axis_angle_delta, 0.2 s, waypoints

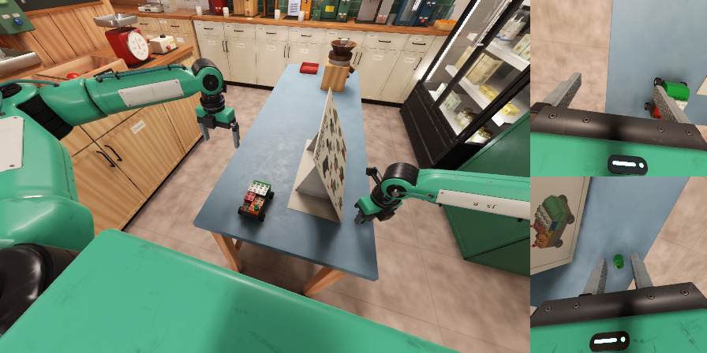R 491 -214 20, 0 0 -100, 52 -86 0, 36. L 561 319 176, -1 1 -100, -6 -100 -1, 110. Base. Head 17 50. Camera 129 23 573, 61 19 -77, 30 -95 0

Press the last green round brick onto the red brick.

right position: 0.0 0.0 0.0; gripper: 0.0
left position: 0.0 0.0 0.0
base: 0.0 0.0 0.0
